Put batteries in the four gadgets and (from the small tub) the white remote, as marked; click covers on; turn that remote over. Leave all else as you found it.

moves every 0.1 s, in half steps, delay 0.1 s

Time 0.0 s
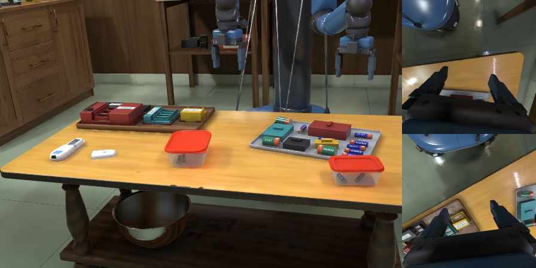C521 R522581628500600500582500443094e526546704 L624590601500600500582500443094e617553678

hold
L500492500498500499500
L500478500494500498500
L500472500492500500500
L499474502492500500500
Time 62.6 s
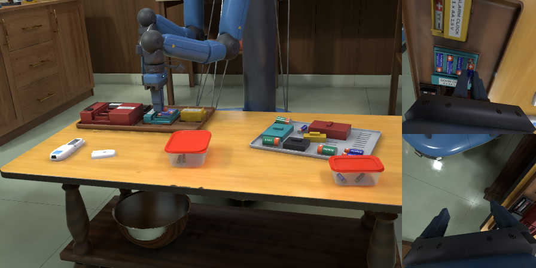C521 R440599694493599491536494407094e489570758 L458610604500600500472500404013e522566651

L500526500
L500520500499500502510
L500510500500500500503
hold
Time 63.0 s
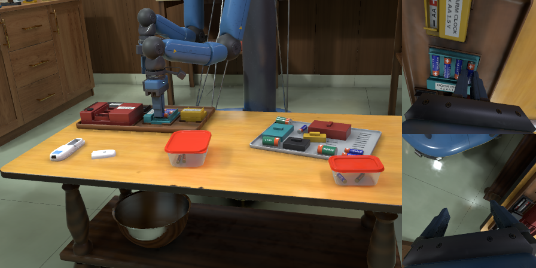C521 R440599694493599491536494407094e489570758 L458614604499600500472500404015e523567652

hold
hold
hold
hold
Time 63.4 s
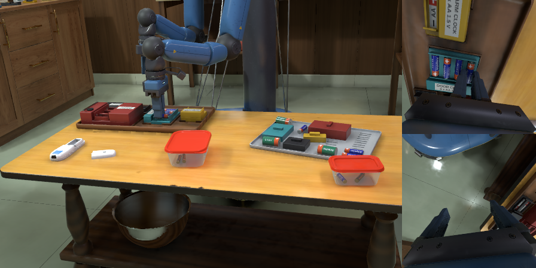C521 R440599694493599491536494407094e489570758 L458614604499600500472500404016e523567652

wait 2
L500492500
L500484500
L500482500
L502484499
L506490487
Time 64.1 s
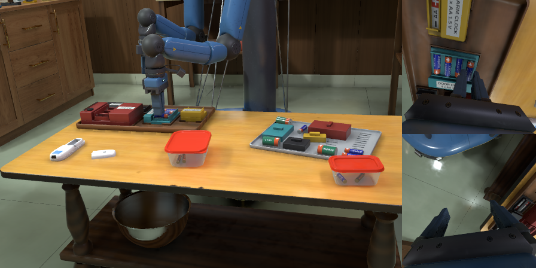C521 R440599694493599491536494407094e489570758 L458611604499600500472500404016e522566651

L506498477499500498500
L505506483
L502514494
L502520499
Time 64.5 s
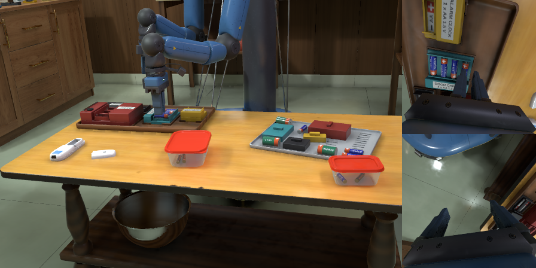C521 R440599694493599491536494407094e489570758 L459611601500600499472499404016e522566650

L502522501
L502526501
L502530501
L502524501
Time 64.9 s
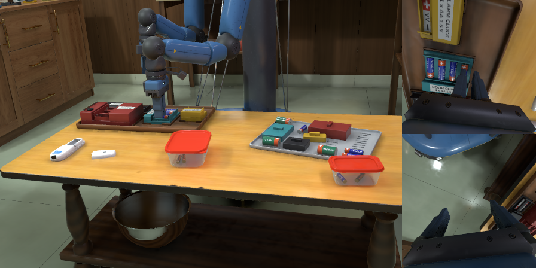C521 R440598694493599491536494407094e489570758 L459614601500600499471499404016e522566650

hold
hold
L502494501
L509466498500498500540
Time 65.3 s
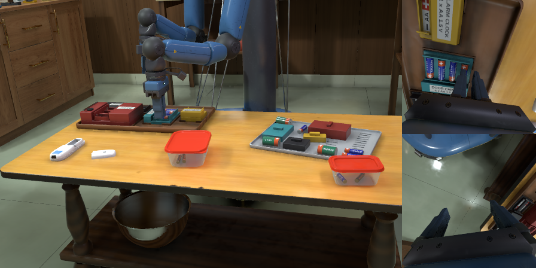C521 R440599694493599491536494407094e489570758 L460614601500600500472500404016e522566650

L541450492500488500540
L582456487498476499540
L613480480498466499540
L626498478500460500500
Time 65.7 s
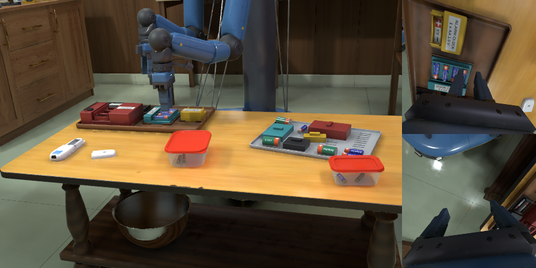C521 R440598694493599491536494407094e489570758 L475605598500600499487499401047e529568653

L630506477500458500500
L633506475501460498500
L633506475501460498500
L631506475501460498500
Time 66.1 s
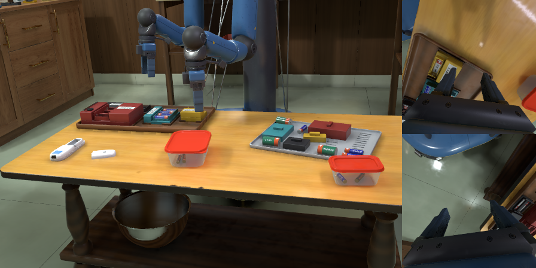C521 R440598694493599491536494407094e489570758 L500606593500600500514500401058e540570661

L631506473501460498500
L632506471501458498500
L631506473499458498500
L631508475499460498500
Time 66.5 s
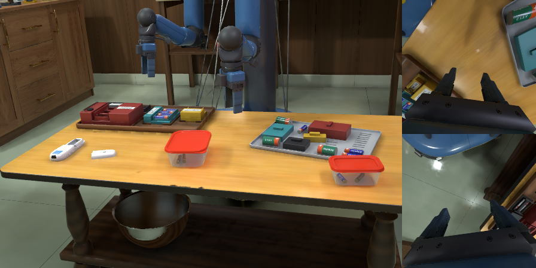C521 R440599694493599491536494407094e489570758 L532608586500600500547500412058e542570663

L632508479501460498500
L627506482501460498500
L605504487499468498500
L575502491499478498500
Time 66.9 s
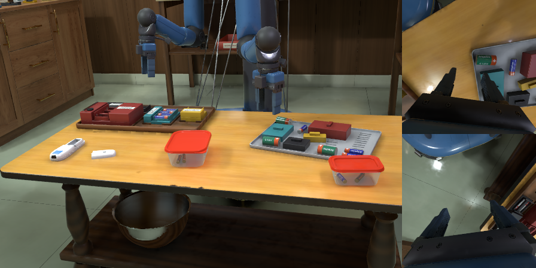C521 R440599694493599491536494407094e489570758 L556609583500600500568500427058e544570659

L539500494501488498500
L513500497
hold
hold
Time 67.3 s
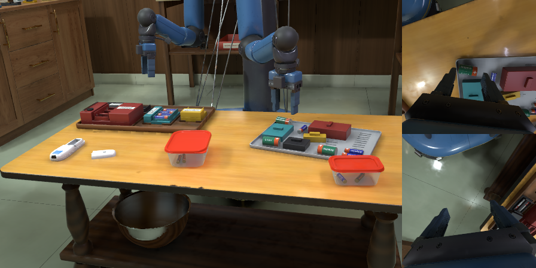C521 R440599694493599491536494407094e489570758 L563610582501600500573500432058e545570657

hold
L498516499498500501500
L496530501498498501500
L496532501
L498524499
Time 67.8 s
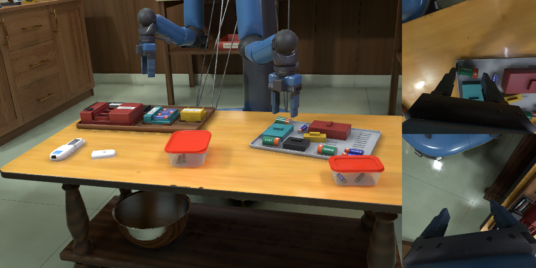C521 R440599694493599491536494407094e489570758 L563614582500600500574500433058e545570659

L500512500
hold
L500500500
L500500500500500500460
L500500500500500500460
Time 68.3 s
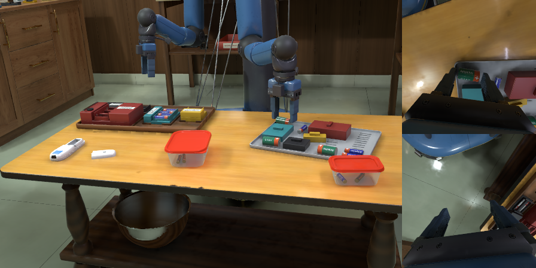C521 R440599694493599491536494407094e489570758 L563616582500600499574500433058e545570659

L500500500500500500460
L500498500500500500460
L500498500500500500490
L500500500500500500490
L500500500500500500490
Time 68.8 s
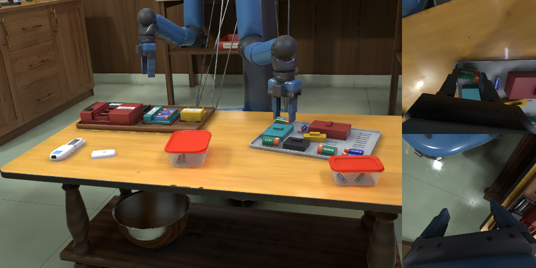C521 R440599694493599491536494407094e489570758 L562616582500600499574500433047e545570659

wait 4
L500470500
L494440500500504500500
L458436503496522499500
L419448508492540498500
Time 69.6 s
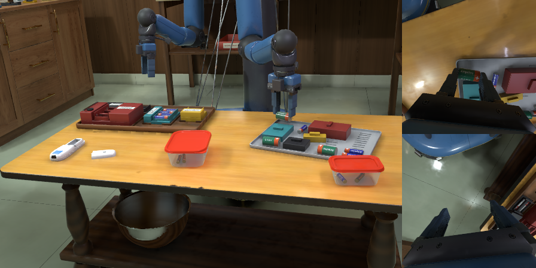C521 R440599694493599491536494407094e489570758 L561608582500600499572499430047e544570659

L391466512492554500500
L376482515496562501500
L369490519498566501500
L369492525498566501500
